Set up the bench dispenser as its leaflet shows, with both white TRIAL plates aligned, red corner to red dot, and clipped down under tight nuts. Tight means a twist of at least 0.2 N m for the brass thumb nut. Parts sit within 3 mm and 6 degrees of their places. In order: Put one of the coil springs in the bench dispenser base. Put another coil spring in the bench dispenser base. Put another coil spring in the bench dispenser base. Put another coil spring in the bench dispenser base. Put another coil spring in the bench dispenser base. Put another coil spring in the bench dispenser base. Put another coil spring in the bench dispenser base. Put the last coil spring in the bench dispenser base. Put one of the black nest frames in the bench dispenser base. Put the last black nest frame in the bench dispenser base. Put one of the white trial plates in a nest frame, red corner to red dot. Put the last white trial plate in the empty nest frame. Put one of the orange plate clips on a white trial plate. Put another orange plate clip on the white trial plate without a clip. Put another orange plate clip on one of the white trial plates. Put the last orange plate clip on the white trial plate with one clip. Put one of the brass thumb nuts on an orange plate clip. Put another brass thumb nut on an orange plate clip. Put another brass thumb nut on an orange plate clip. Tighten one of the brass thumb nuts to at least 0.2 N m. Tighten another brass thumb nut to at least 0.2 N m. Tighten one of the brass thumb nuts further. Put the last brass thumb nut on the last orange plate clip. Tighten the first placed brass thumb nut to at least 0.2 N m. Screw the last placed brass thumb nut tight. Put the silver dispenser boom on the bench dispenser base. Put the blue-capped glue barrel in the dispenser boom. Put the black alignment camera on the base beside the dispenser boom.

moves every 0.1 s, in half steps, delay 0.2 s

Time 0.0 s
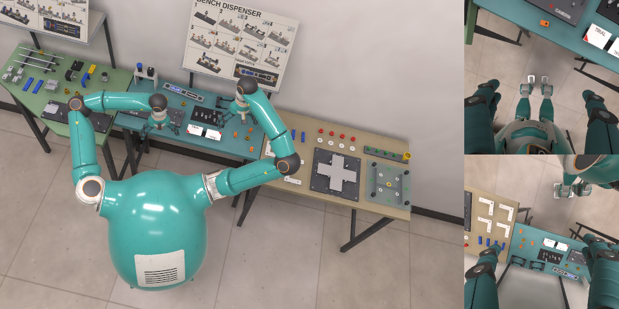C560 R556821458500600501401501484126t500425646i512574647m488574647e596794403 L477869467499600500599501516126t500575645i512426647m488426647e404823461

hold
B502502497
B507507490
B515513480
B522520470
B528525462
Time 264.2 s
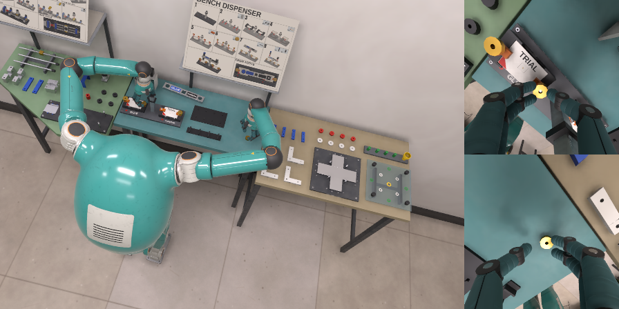C560 R582907501501600501564500423030t500476645i512523647m488523647e592834428 L450901530495600497585505552016t500517645i512483646m488485646e379842523

L497502503500386500500e490488496
L497500500500412500500m500498500
L499498499500458500500
hold
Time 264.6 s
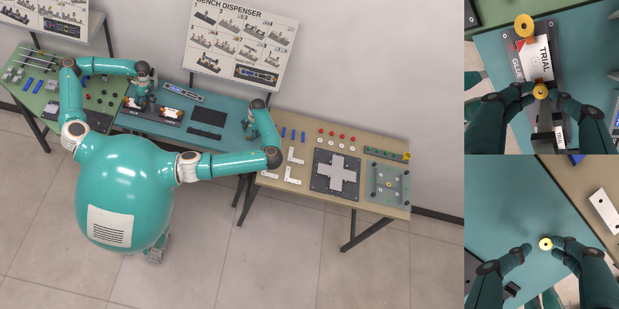C560 R583908501500600501563500422030t500476645i512523647m488523647e592834428 L450901530498600495534505594021t500520645i512481646m488482646e378842523

hold
L499500501500452500500t500498501i500503501m500503501
L497500500500412500500t500497501
L497500500500434500500t500501500i500499500m500499500
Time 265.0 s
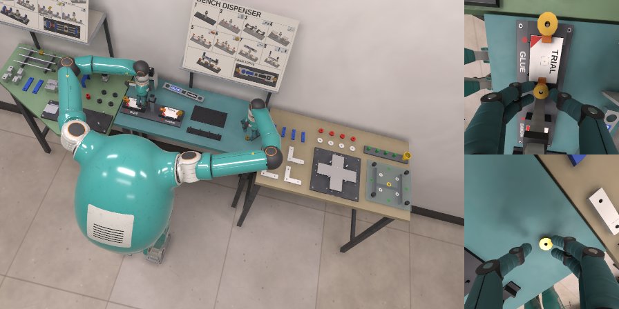C560 R583908501500600501563500422030t500476645i512523647m488523647e592834428 L450901530499600495516505599022t500520645i512481646m488481646e377841522

L500500500500482500500t500494498i500505498m500505498
L503500500500542500500t500488496i500509497m500509497
L503500500500590500500t500491497i500507498m500507498
L503500500500610500500t500491497i500506498m500507498
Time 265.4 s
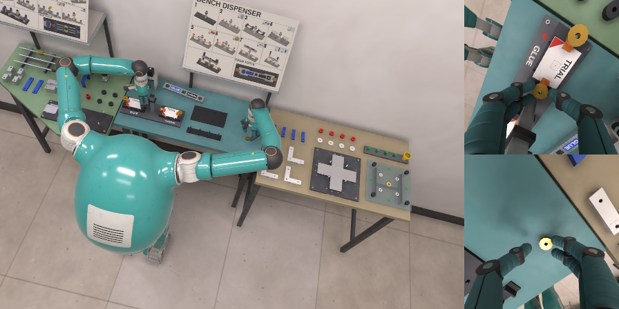C560 R583908501500600501563500422030t500476645i512523647m488523647e592834428 L450901530501600496478505598017t500518645i512483646m488483646e376841522

L504502498500614500500i500506498
L504502498500616500500t500490496i500507498m500507498e513500503
L503500497500608500500t500493497i500506498m500506498
L503500497500568500500t500498499i500502499m500502499
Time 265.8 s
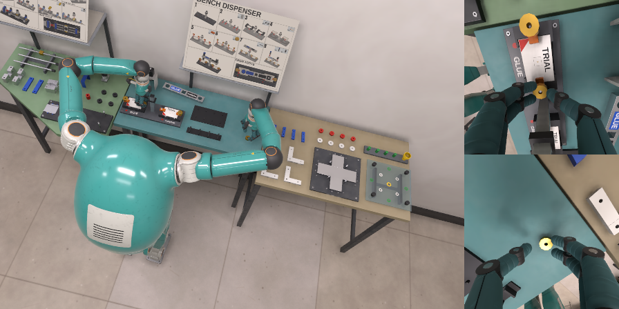C560 R583908501500600501563500422030t500476645i512523647m488523647e592834428 L450901530497600496547505588015t500516645i512485646m488484646e378843523

L501502499500520500500t500501500i500499500m500499500
L500502500500468500500t500503500i500498500m500497500
L499502501500430500500t500503500i500498500m500497500
L497500503500414500500
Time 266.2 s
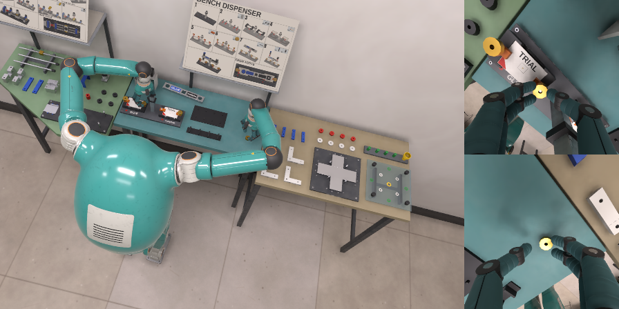C560 R583908501500600501563500422030t500476645i512523647m488523647e592834428 L450901530495600497584505553016t500517645i512483646m488484646e379842523

L496500502500410500500t500502501i500499501m500502501
L497500500500410500500t500493498i500505499m500505499e490490496
L497500500500416500500t500483493i500514495m500513495
L499500501500446500500t500474488i500520492m500519492
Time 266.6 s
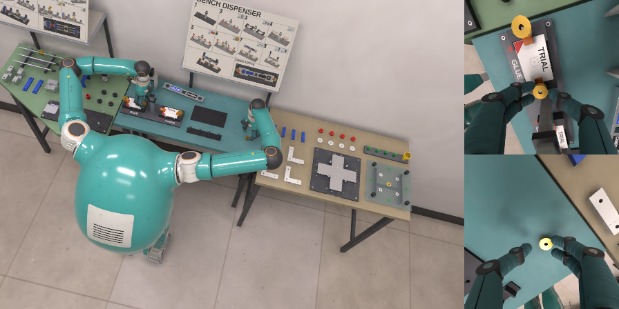C560 R583908501500600501563500422030t500476645i512523647m488523647e592834428 L450901530498600495532505595021t500520645i512481646m488482646e377842523

L500500500500484500500t500481491i500515494m500514494
L503502500500528500500t500489496i500511497m500511497
L503504500500564500500t500491496i500510496
L503504500500580500500t500493497i500508497m500508497
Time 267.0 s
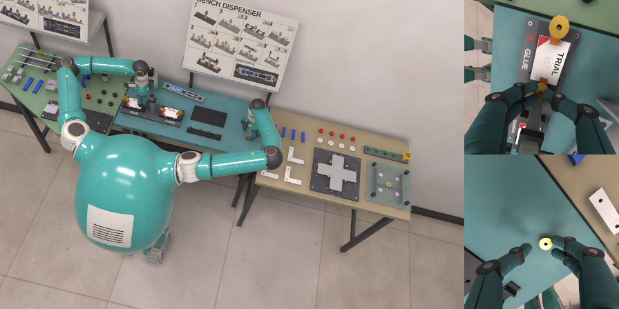C560 R583908501500600501563500422030t500476645i512523647m488523647e592834428 L450901530500600495500505600006t500510641i512487645m488487645e376841522

L503504500500584500500t500496499i500505498m500505498
L503504500500586500500t500498500i500503499m500503499
L504504498500580500500t500499500i500502499m500502499
L503506500499552501500t500502501i500500499m500500499
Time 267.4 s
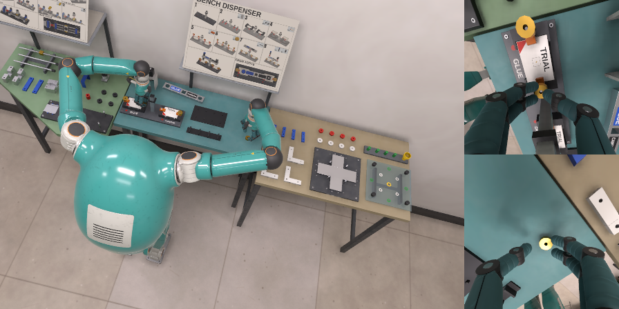C560 R583908501500600501563500422030t500476645i512523647m488523647e592834428 L450900530497600496551505586006t500510642i512487645m488487645e378842523

L500506500499516501500t500508502i500497500m500496500
L499506501500464500500t500512503i500494501m500493501e496494499
L499506501500420500500t500513504m500493502
L497506503499400501500t500514504i500495501
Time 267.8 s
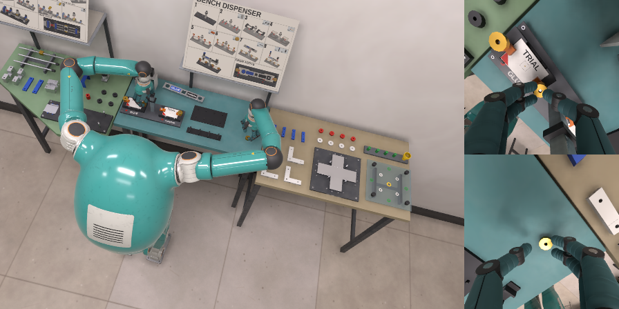C560 R583908501500600501563500422030t500476645i512523647m488523647e592834428 L450900530495600497578505562007t500510642i512485645m488486645e379843523

L496504502499396501500t500508502
L497500500500396500500t500501500
L499498499500402500500
L497500500500438500500t500498500
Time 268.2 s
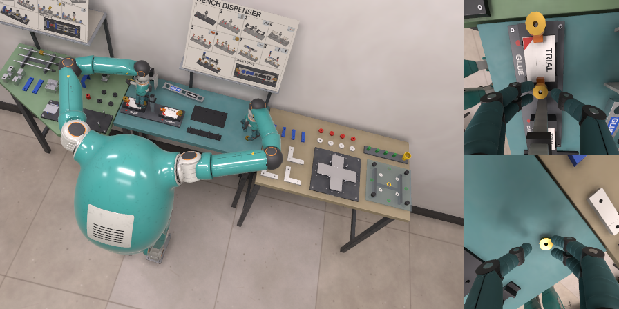C560 R583908501500600501563500422030t500476645i512523647m488523647e592834428 L450901530498600495520505598028t500524646i512479646m488479647e377842523

hold
L500500500500498500500t500499500
hold
Lt500496500i500504500m500505500
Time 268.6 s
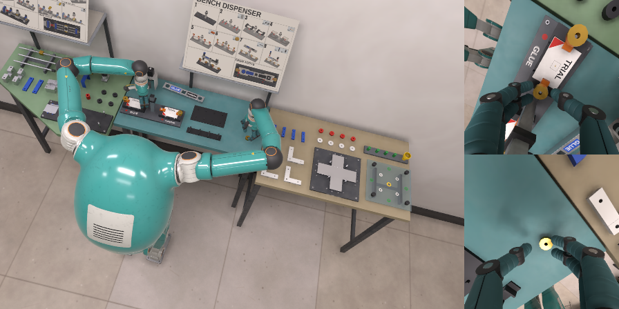C560 R583908501500600501563500422030t500476645i512523647m488523647e592834428 L449901530501600495474505596027t500523646i512479646m488479647e375842522

L499500501501500499500t500495500
L497500500501498499500t500495500i500505500m500506500
L497500500t500495500i500505500m500501500
L497500500499498499500t500499500i500505500
L499500501499496499500i500501500m500502499
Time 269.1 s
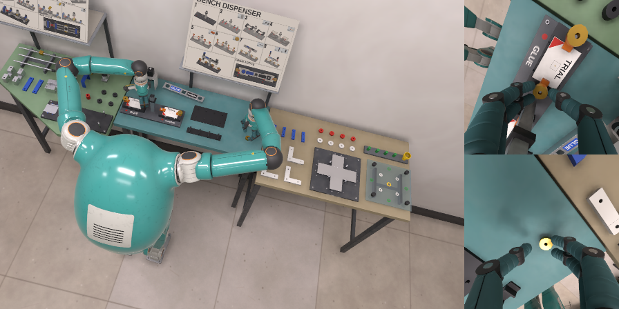C560 R583908501500600501563500422030t500476645i512523647m488523647e592834428 L449901530501600496473504596019t500519646i512482646m488482647e375841522

L499500501500502500500t500488495i500508497m500512496
L500500500501528501500t500479490i500514494m500519493e504496501
L500500500501554501500t500478490i500516493m500519492
L499502501500564500500t500481491i500514494
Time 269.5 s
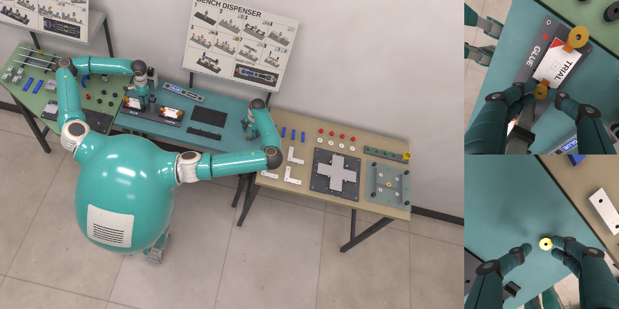C560 R583908501500600501563500422030t500476645i512523647m488523647e592834428 L449901530502600495472505596016t500517646i512485647m488483647e374842522

L497506503500566500500t500489495i500510496m500513495
L497506503501568501500t500488494i500511495
L499506501501564501500t500487494m500514494
L497506503500540500500t500486493i500512495m500515494
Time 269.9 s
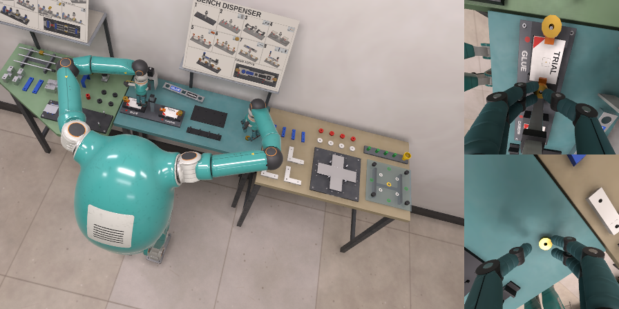C560 R583908501500600501563500422030t500476645i512523647m488523647e592834428 L450900530500600495523505597005t500510643i512488645m488487646e376842522

L497506503499516501500i500513495
Lt500485492i500514494m500516493
L496506502
L496506502501506501500t500484491i500515493m500517492
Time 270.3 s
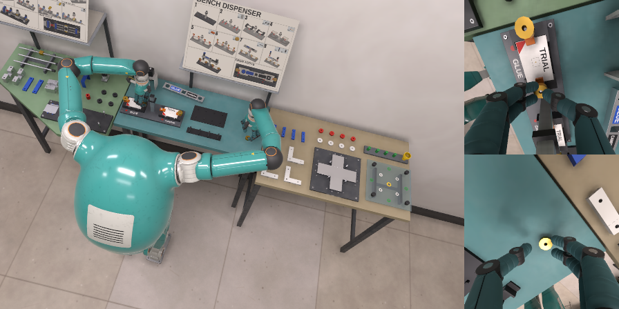C560 R583908501500600501563500422030t500476645i512523647m488523647e592834428 L450900530499600496545505589005t500510643i512487646m488487646e377842523

L497506503501528501500e503496500
L499506501500548500500t500482490i500516492m500518491
R500500500 L497506503500536500500
Lt500481489i500518492m500519491
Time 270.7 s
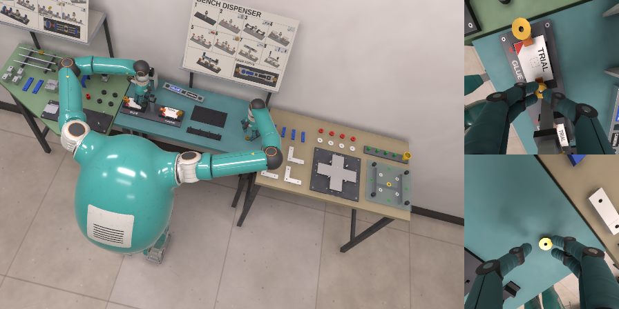C560 R583907501500600501563500422030t500476645i512523647m488523647e592834428 L450900530498600496557504582006t500510643i512487646m488487646e377842523

hold
L497506503500504503500t500479488i500519491m500521490
hold
hold
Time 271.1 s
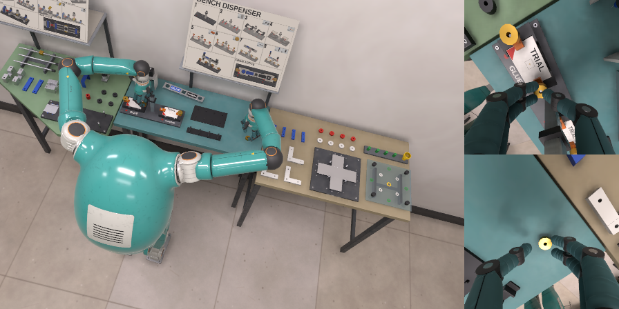C560 R583907500500600501563500422030t500476645i512523647m488523647e592834428 L450900530498600496564504576006t500510643i512487646m488487646e377842523

L497506500500502500500t500481489i500517492m500519491
L499506499500500500500t500493496i500507496m500508496
L499504499t500508502i500495500m500496500
L499500499500500500500t500510503i500493501m500494501
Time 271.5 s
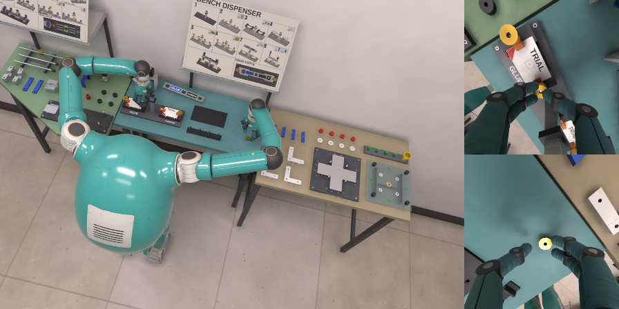C560 R583907501500600501563500422030t500476645i512523647m488523647e592834428 L450900530497600496565505576006t500510643i512487646m488487646e378842523

L500494500500498500500t500517503i500487502m500488501
L501488501500496500500t500518503i500491501
Lt500509501m500494500
L501496499t500501500m500498500
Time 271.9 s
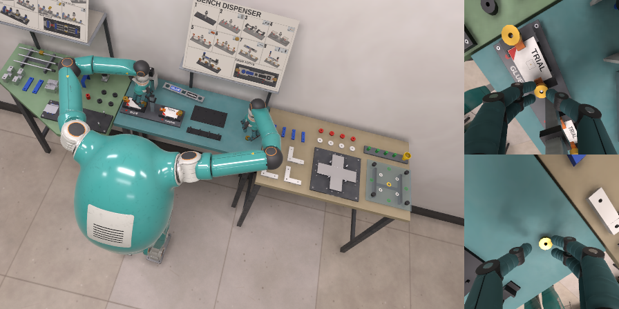C560 R583907501500600501563500422030t500476645i512523647m488523647e592834428 L450900530497600497564504577020t500518645i512481646m488481646e377842523

hold
hold
L496490502500492500500
L487480502500478500500t500499500
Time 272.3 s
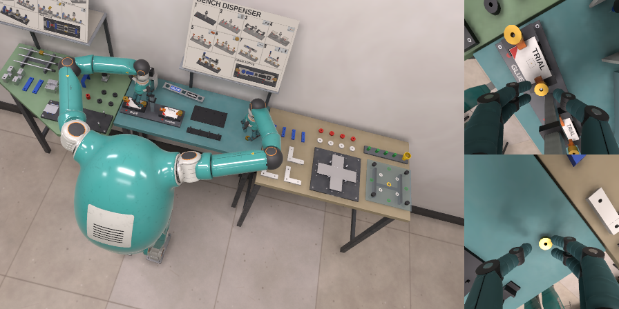C560 R583907501500600501563500422030t500476645i512523647m488523647e592834428 L450898530497600496563504578033t500526645i512476646m488476646e378841523

L472480505501446501500
L459488507500416500500
L451494507501402499500t500496499i500503499m500503499
L447500509501396499500t500499500i500499500m500500501e445482475
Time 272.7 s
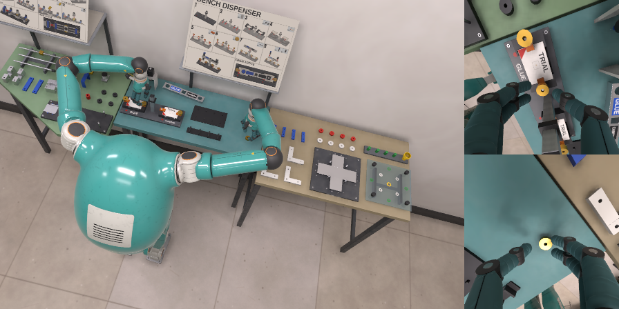C560 R583907501500600501563500422030t500476645i512523647m488523647e592834428 L447895531498600497545504589032t500525645i512476646m488476646e375839522

L447500509499394499500i500500501m500501500
L450500509497396497500
L454502507497406497500i500501500
L462502507497420497500i500501500
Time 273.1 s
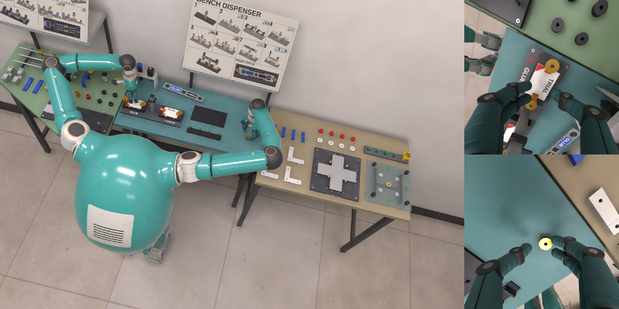C560 R583908501500600501563500422030t500476645i512523647m488523647e592834428 L436894533502600497470503595030t500524645i512476646m488476647e362836516

L472502505497442500500
L482502503499462501500
L490502502499478501500
L496500502499490501500
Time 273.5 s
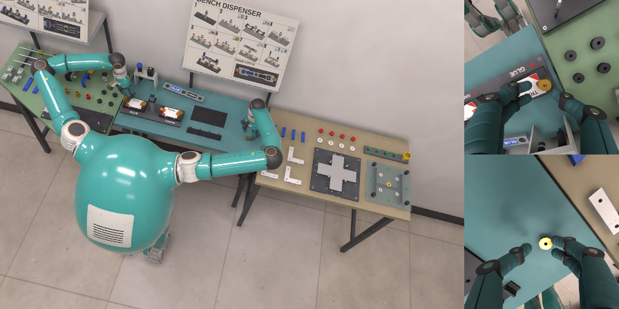C560 R583907501500600501563500422030t500476645i512523647m488523647e592834428 L427895534505600498421505561030t500524645i512477647m488477646e354835511

L496500502500496500500
L499500501500498500500
hold
hold
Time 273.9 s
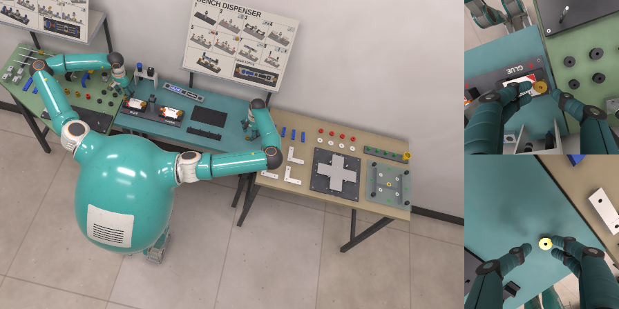C560 R583907501500600501563500422030t500476645i512523647m488523647e592834428 L426895534505600498415505552030t500524645i512477647m488477646e353835511

hold
R501508496 L501512499t500498500i500502500m500501500
R499516492 L504526498t500495499i500505499m500504499
R499522492500502500500 L503530500t500498500i500502500m500501500
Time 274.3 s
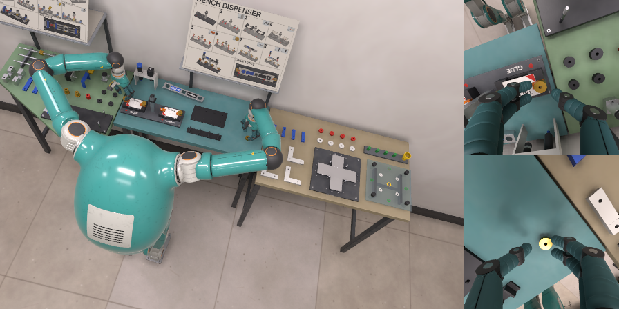C560 R583908501500600501563500422030t500476645i512523647m488523647e592834428 L426895535505600498415505552030t500524645i512477647m488477646e353835511

R500522494 L501524499t500494498i500505498m500505499
R500520497 L500514500t500501500i500499500m500500501
R500516500t500503500i500496500m500495500 L500504500t500502501
Rt500504500i500495500
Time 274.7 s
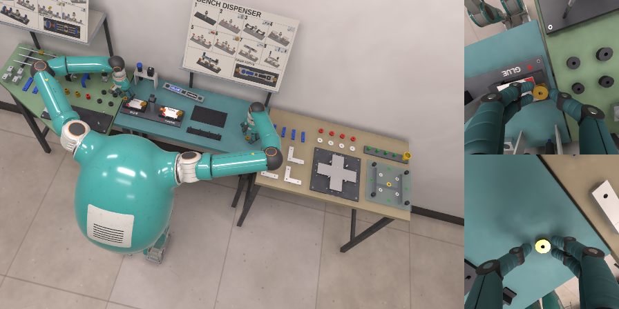C560 R583912499500600501562500422030t500476645i512523647m488523647e592834427 L426901534505600498415505552021t500519644i512481646m488480646e353838511

Rt500504500
Rt500504500i500495500m500495500
Rt500504500i500496500m500495500
Rt500505499i500496499m500496499
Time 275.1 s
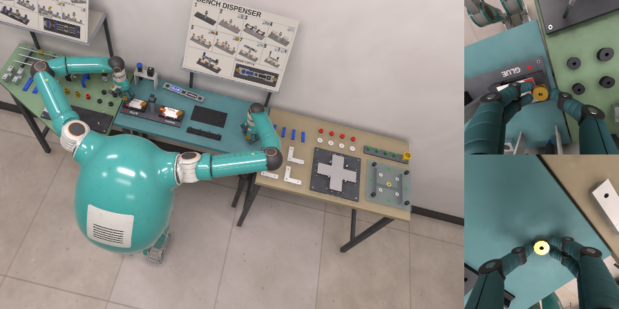C560 R583913499501600500562500422023t500480645i512519646m488520646e592835427 L426901534505600498415505552026t500522646i512479646m488479647e353838511

R499508501t500514494i500489496m500489496
Rt500519491i500484494m500485494
Rt500517492i500486495m500487495
Rt500516493m500487495
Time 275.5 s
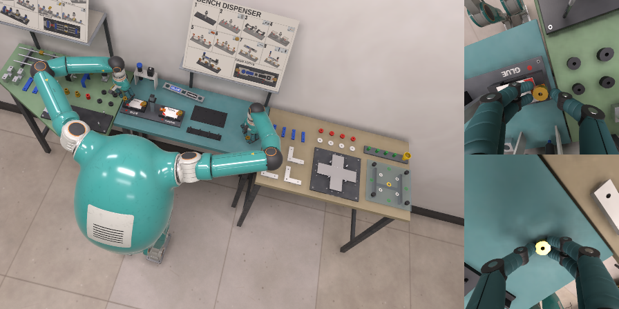C560 R583913499501600501562500422016t500483644i512516646m488516646e592835427 L426901534505600498415505552026t500522646i512479646m488479647e353838511

Rt500517493i500486495m500486495
hold
R497504500
R497496500
R490484502
R465474506500502500500
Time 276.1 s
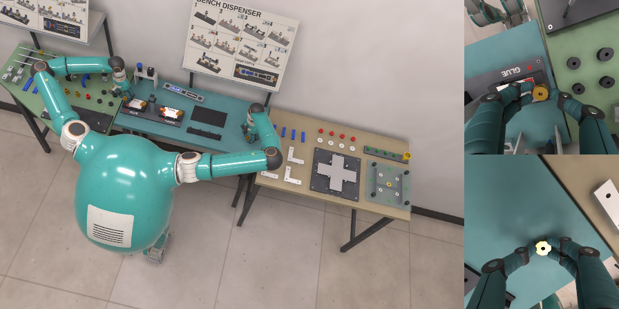C560 R583913499501600500562500422015t500484644i512516645m488516645e592835427 L426901534505600498415505552026t500522646i512479646m488479647e353838511

R435472510t500516493i500487495m500487495
R407476511500504500500
R385478516500504500500e494510549
R378478517499506499500t500515494i500487496m500488496e490512566
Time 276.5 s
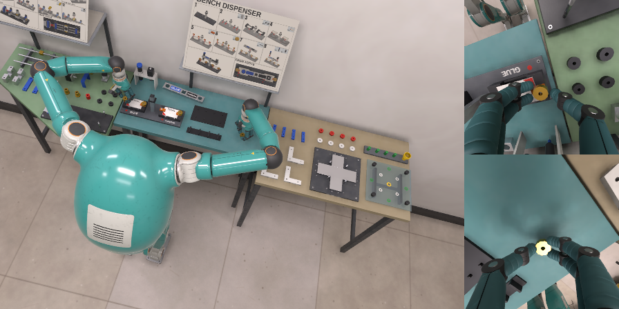C560 R572908501501600501561500421015t500484644i512516646m488516645e592835429 L426901534505600498415505552026t500522646i512479646m488479647e353838511

R376478519 Le500494500
R375480518499506501500
R375480518499506501500t500514494i500488495
R375480518500506500500
